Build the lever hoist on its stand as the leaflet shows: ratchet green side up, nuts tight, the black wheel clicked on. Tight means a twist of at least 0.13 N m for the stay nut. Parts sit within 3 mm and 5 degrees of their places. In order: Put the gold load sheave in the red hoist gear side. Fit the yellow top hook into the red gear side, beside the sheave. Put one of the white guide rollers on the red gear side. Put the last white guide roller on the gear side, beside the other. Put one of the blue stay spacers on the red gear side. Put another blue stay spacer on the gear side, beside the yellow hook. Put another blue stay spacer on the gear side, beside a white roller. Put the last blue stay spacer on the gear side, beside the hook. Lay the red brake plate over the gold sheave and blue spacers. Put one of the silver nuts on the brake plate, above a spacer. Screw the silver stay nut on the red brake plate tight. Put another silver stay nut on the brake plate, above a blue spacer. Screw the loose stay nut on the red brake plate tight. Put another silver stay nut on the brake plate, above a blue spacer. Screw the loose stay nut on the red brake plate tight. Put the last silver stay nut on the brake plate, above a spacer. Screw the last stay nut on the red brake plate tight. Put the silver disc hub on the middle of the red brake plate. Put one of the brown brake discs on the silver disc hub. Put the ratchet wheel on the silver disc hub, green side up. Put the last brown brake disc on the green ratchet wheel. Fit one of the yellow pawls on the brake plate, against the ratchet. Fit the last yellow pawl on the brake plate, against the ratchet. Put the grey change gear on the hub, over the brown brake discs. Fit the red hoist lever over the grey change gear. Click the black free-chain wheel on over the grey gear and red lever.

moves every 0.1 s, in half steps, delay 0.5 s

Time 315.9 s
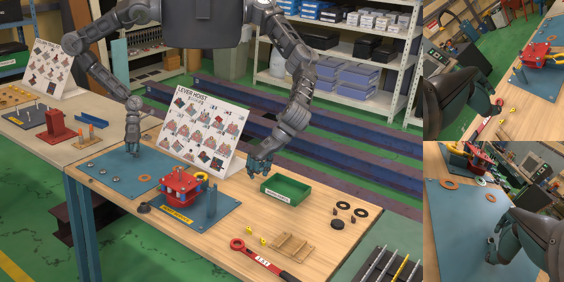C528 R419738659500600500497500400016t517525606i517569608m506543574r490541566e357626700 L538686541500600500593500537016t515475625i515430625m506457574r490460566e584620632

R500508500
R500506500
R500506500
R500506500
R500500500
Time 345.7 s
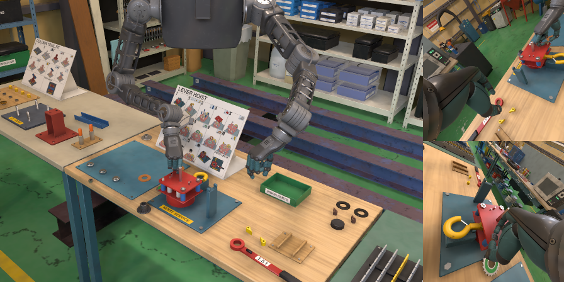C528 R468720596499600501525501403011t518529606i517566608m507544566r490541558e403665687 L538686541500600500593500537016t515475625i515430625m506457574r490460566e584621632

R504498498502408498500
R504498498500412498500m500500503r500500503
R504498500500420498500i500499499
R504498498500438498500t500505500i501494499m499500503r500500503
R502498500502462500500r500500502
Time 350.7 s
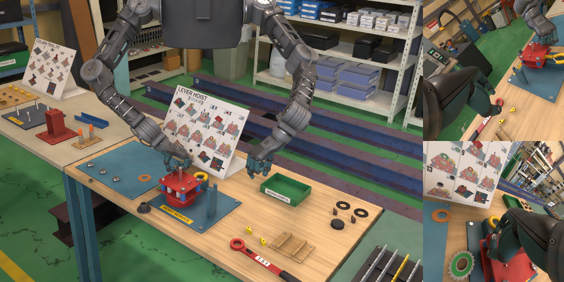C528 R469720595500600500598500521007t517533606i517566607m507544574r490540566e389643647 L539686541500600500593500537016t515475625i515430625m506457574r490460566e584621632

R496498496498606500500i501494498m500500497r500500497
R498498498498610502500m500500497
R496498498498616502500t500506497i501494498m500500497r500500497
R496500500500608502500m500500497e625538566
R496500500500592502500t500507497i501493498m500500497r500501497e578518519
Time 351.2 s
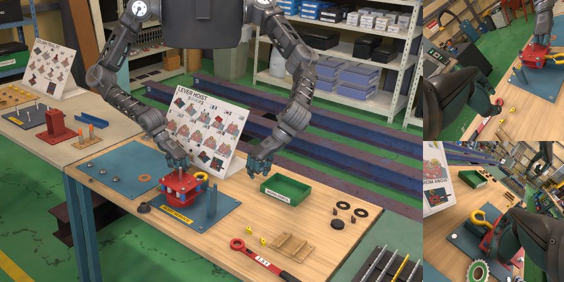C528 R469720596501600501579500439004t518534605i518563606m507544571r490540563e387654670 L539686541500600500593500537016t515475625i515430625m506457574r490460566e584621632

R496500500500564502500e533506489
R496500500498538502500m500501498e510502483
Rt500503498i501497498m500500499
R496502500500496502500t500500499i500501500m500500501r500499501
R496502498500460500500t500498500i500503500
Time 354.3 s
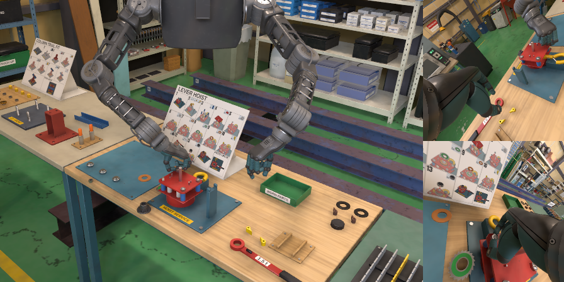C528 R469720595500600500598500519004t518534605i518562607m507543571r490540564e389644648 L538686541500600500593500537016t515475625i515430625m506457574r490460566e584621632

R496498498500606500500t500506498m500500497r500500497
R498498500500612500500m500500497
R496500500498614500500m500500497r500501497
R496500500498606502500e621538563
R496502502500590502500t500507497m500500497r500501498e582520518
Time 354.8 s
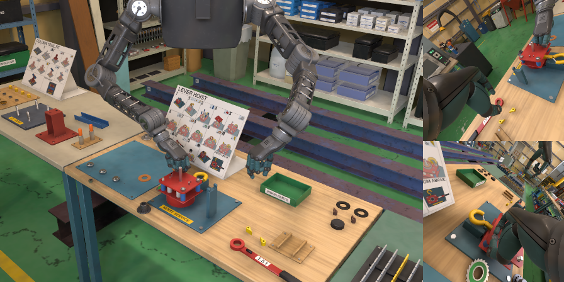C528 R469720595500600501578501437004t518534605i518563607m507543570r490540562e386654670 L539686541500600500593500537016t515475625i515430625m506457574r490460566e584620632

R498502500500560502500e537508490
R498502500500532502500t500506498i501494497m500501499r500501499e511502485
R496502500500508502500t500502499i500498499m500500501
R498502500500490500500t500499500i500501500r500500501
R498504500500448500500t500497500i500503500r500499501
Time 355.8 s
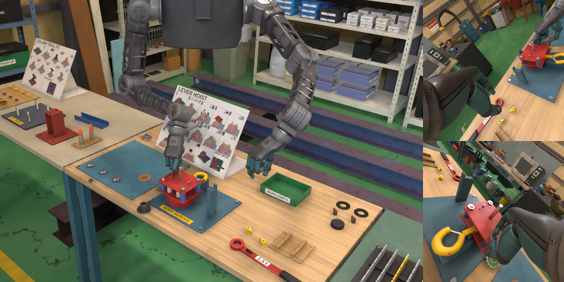C528 R468720596500600500482500402005t518533606i518562608m507544565r490542557e414668691 L539686541500600500593500537016t515475625i515430625m506457574r490460566e584620632

R498500500502406498500m500500506r500499506
R500498498500408498500m500500505r500500504
R502500498500408498500t499499500
R502500500502408498500
R504498500502416498500
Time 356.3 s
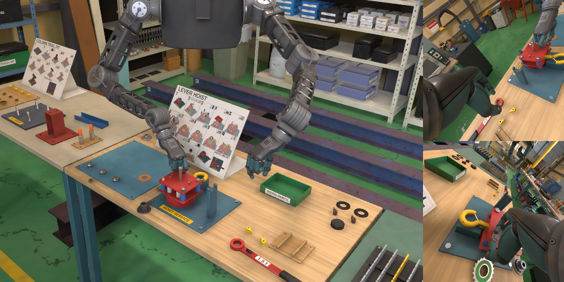C528 R468720595499600500568501427011t518529606i517566608m507543567r490541560e388656674 L538686541500600500593500537016t515475625i515430625m506457574r490460566e584621632

R504498500502428498500t500505500i500495500m499500501r500500501
R504498500502452498500i501495500
R502500500502474500500i501495500
R500500500500496500500i500499500
R498500500500518500500
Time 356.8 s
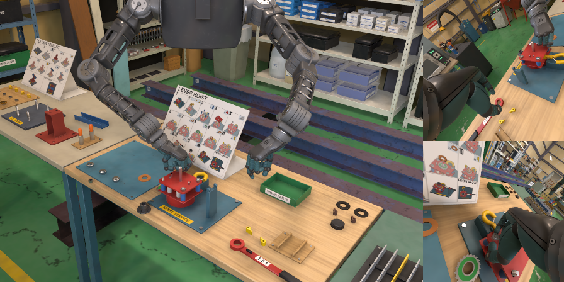C528 R468720595499600500600501497012t517528606i517567608m507543573r490540565e384644654 L538686541500600500593500537016t515475625i515430625m506457574r490460566e584621632

R498500500500556500500t500498500i500497499
R500500502500592500500t501501498i501494497m500500498r500500497e470532581
R500500502500606500500t501505497i502491496m501500497e491562615
R496500502500606498500m501500497r500500497e512568621
R496498500500606500500t500506498i501491496m500500497r500500497
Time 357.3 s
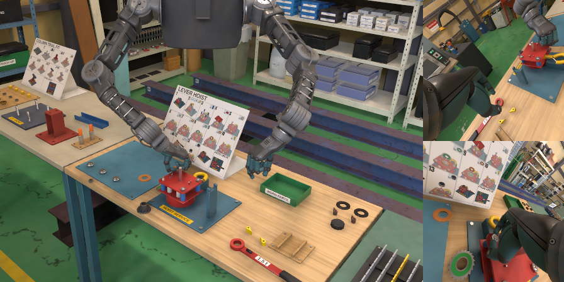C528 R469720595500600500597500524006t517532606i518563608m506543574r490540566e390644648 L538686541500600500593500537016t515475625i515430625m506457574r490460566e584621632

R496498500500606500500m500500497r500500497
R496498500500608500500m500500497r500500497e582562605
R496498500498612500500m500500497r500500497
R496500502500616502500i502491495m500500497
R496500502500602502500m500500497r500501498e607530550
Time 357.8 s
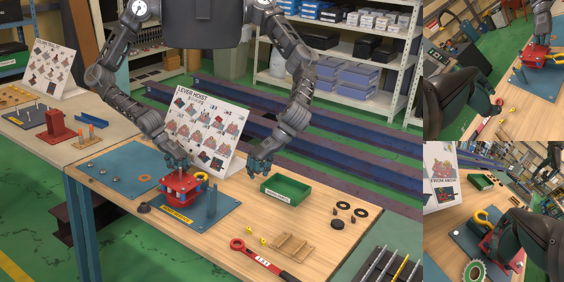C528 R469720595500600501586500449005t518533605i519562608m507543571r490540563e386653667 L539686541500600500593500537016t515475625i515430625m506457574r490460566e584621632

R496500502500584502500e559512504
R496500502498554502500t501505498m500501498r500501498e519502484
R496500502498530502500t500504498i501493496e507500485
R498502502500508500500t500502499i500497499m500500501r499500500
R498502500500490500500t500499500i500501500m500499501r500499501
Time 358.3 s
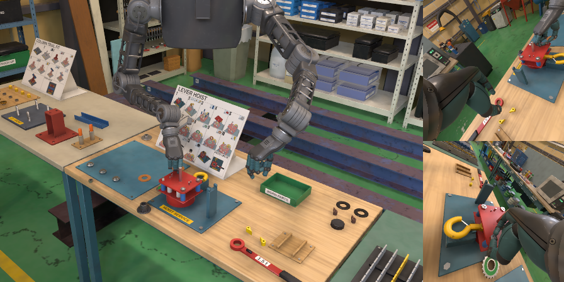C528 R468720596501600501510501400004t518533605i518561608m506543566r490540558e408667691 L539686541500600500593500536016t515475625i515430625m506457574r490460566e584621631

R498504500500448500500t500497500i500503500
R500504500500404500500t499495500i500505500e383466457
R498500498500384500500
R500498498500384500500i500502500
R504498500500392498500i500501500m500500501r500500501
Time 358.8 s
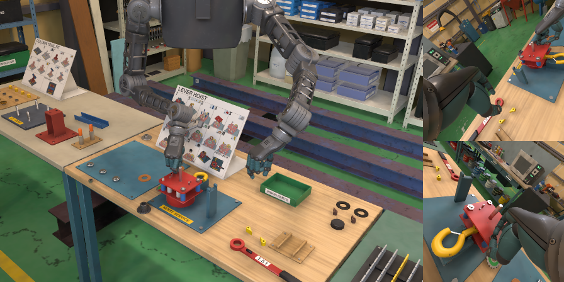C528 R468720596500600500477500403004t518533605i518561608m507544565r490541557e416668691 L539686541500600500593500537016t515475625i515430625m506457574r490460566e584620632

R500500500500400498500i499501500m500500505r500500504
R498498498500406498500t500500501m500500506r500499506
R500500498502408498500m500500506r500499506
R502498498502408498500m500501504r500500504
R504498498502410498500i500499499
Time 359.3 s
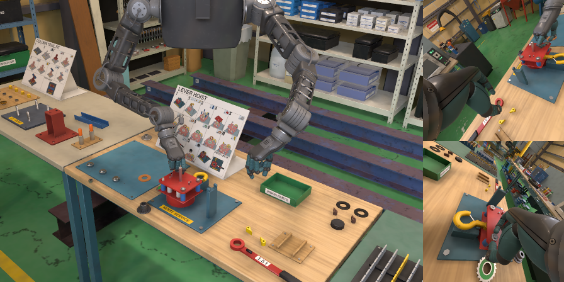C528 R468720596499600500555501416012t517528605i518566608m507543565r490541557e392660679 L538686541500600500593500537016t515475625i515430625m506457574r490460566e584620632

R504498500500416498500
R504498500500428498500t500505500m500500501r500500501
R502500500500452498500
R502500500502474500500
R500500500502490500500
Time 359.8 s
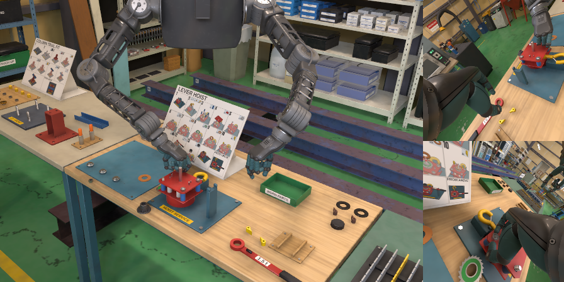C528 R468720595499600500598501482013t517528606i517567608m507543573r490540565e383645657 L538686541500600500593500537016t515475625i515430625m506457574r490460566e584620632

hold
Rt500501500
Rt500498499i500498499
R502500500t500497500i500499500
Rt500502500i500496500
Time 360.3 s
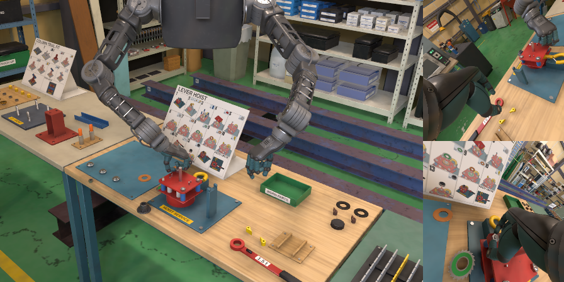C528 R469720595500600500596500526008t517532606i517566607m507544574r490540566e390644648 L538686541500600500593500537016t515475625i515430625m506457574r490460566e584620632

R500500500500524500500i500496501
R498500502500566502500i500496500
R498500504500596500500t500498500i500499500e466534586
R498500502500604500500t501501499i501497498r500500499e488558610
R498502502500602498500t501504497i501494496m500500497r500500497e508560610
R496500500500602500500t501507497i501492496
R496498498498604500500m500500497r500500497
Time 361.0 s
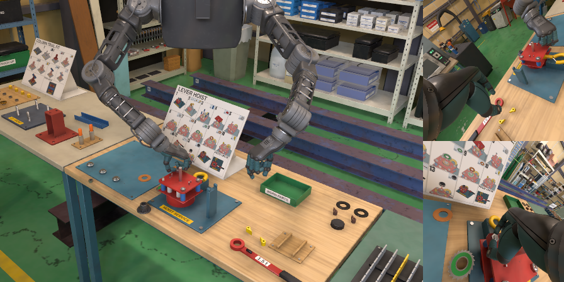C528 R469720595500600500598499522005t517533606i518563608m507544574r490540566e389644648 L539686541500600500593500537016t515475625i515430625m506457574r490460566e584620632

R496498498498608500500m500500497r500500497
R496498498500612500500m500500497
R496498500500614502500m500500497r500500497
R496500500500604502500m500500497e620538559
R498500502500586502500t501508496m500500497r500501497e578518517
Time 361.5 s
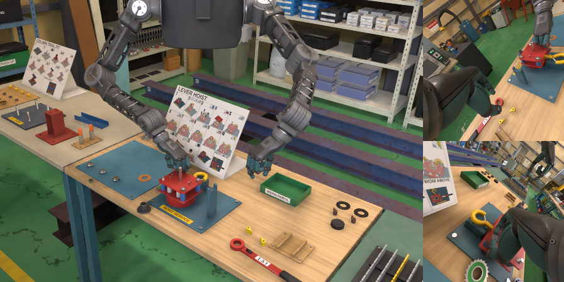C528 R469720595500600501581500442006t518533606i518563608m507544571r490540563e387654671 L539686541500600500593500537016t515475625i515430625m506457574r490460566e584620632

R498502502500556502500e533506491
R498502502500528502500t501505498i501496499e509502485
R500502500500506502500t500501499i500499499m500500501r500499501
R500502500500482502500t500498500i500501500
R500504500500438500500t499496500i499504500
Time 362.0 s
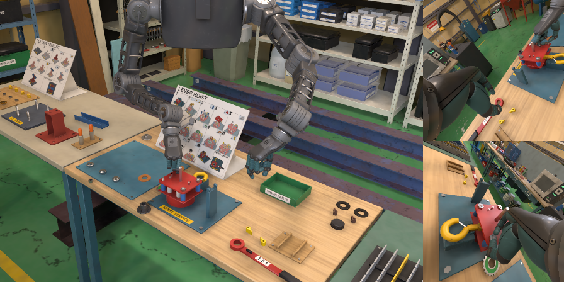C528 R468720596501600501502501400004t517533606i518561607m507544567r490540559e412668692 L538686541500600500593500536016t515475625i515430625m506457574r490460566e583620631

R500504500500398500500t500496501e377462453
R498502498500384500500t500497500
R500498498500386500500t500499500
R502500500500394498500
R500500500500402498500m500500503r500500503
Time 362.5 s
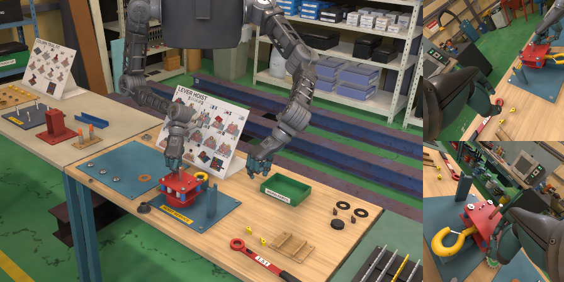C528 R468720596500600500480500402005t518533606i518561606m507544566r490540558e414668690 L538686541500600500593500536016t515475625i515430625m506457574r490460566e584621632

R498500498500408498500t500499500i500501501m500500505r500500505
R500498498502408498500m500500505r500500505
R500500498502408498500
R502498498502410498500
R504498500500418498500
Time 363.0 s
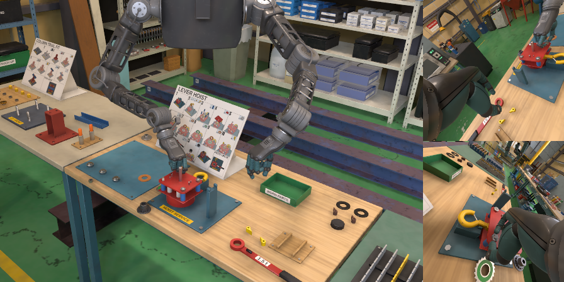C528 R468721596499600500565501424011t517529606i518565607m507544566r490540558e387656673 L538686541500600500593500537016t515475625i515430625m506457574r490460566e584621632

R504498500500432498500t500505500m500500503r500500502
R502500502502456500500
R500500500502480500500
R500500500500500500500
R500500500500524500500t500501500
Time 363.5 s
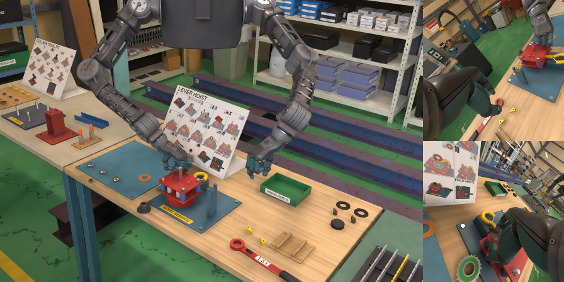C528 R468721595499600500600501492012t517528606i518566608m507544572r490540564e384644654 L538686541500600500593500537016t515475625i515430625m506457574r490460566e584621632

R500500502500564502500e468510545
R500500502502596500500t500499499i500497499m500500499e472538587
R500500504500608498500t501502498i501494498m500500497r500501498e495562617
R500500502500606498500t501505497i501492497r500500497e515564617
R498498498498604500500m500500497r500500497
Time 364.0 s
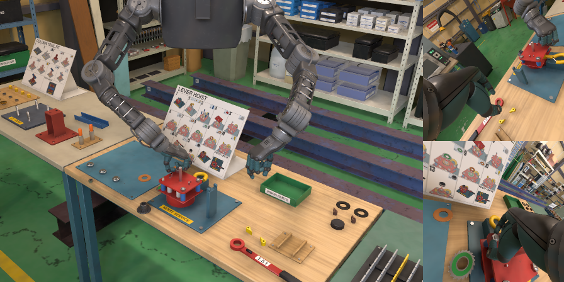C528 R469720595501600500597499525007t517533606i518566608m507544574r490540566e390644648 L538686541500600500593500537016t515475625i515430625m506457574r490460566e584621632

R496498496498606500500t500506498i501493498m500500497r500500497
R496498498498608500500i501494498m500500497r500500497
R498498500500614500500t500506497m500500497r500500497
R496500500500612502500t500506497i501493497m500500497r500500497
R496500500500598502500t500507497m500500497r500501497e604528542
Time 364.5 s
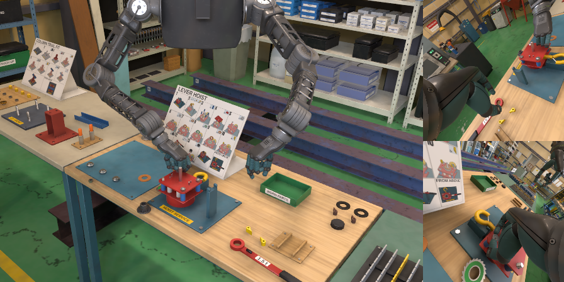C528 R469720596500600501589500454005t518534605i518563607m507544572r490540564e387653668 L539686541500600500593500537016t515475625i515430625m506457574r490460566e584620632

R496500500500578502500m500500497e554510499
R496500500500550502500e516502480
R498500500500526502500t500505498i501495498
R498500500500504502500t500502499i500499499m500500501e493500491
R498500500500482500500t500499500i500502500
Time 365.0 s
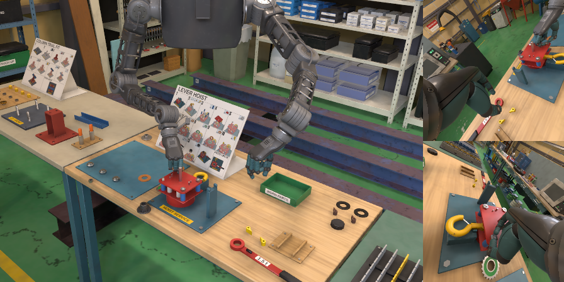C528 R468720596501600501515500401004t518534606i518562607m507544567r490540559e409667692 L539686541500600500593500537016t515475625i515430625m506457574r490460566e584620632

R498502498500438500500t500496501i500504500
R500502498500398500500
R498500498500382500500t500496501m500500501r500500501
R500498500500384500500t499497499m500500504r500499504
R502500500500392498500m500500506r500499506
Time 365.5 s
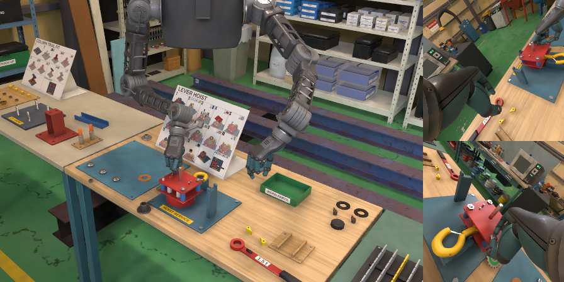C528 R468720596500600500476500403004t518534606i518562607m507544565r490541557e416668691 L539686541500600500593500537016t515475625i515430625m506457574r490460566e584620632

R502500498500402498500m500500505r500499505
R500500498502408498500i499500500m500500504r500500504
R502500500502408498500
R502498498502406498500m500500502r500500502
R502498498500410498500
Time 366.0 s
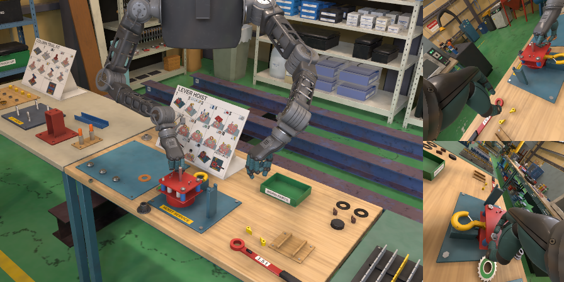C528 R468720596499600500550501413011t518529607i518566607m507544567r490541559e392659679 L538686541500600500593500537016t515475625i515430625m506457574r490460566e584621632

R504498500500418498500
R504500502502432498500t500504500
R502498500502456498500
R500500500502478500500
R498500502500492500500t500502500
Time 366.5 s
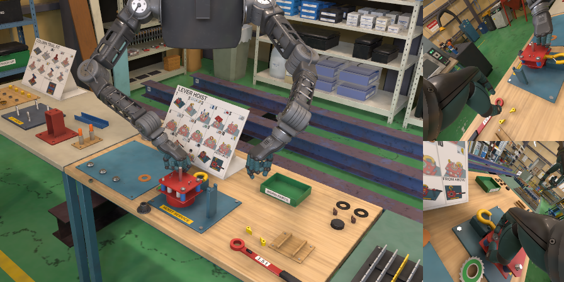C528 R468721595499600500597501477012t517528606i517566608m507543573r490540565e383645657 L538686541500600500593500537016t515475625i515430625m506457574r490460566e584621632

hold
R502500500500500500500
Rt500499499i500497499
Rt500500501i500497500
Rt500502501i500495501
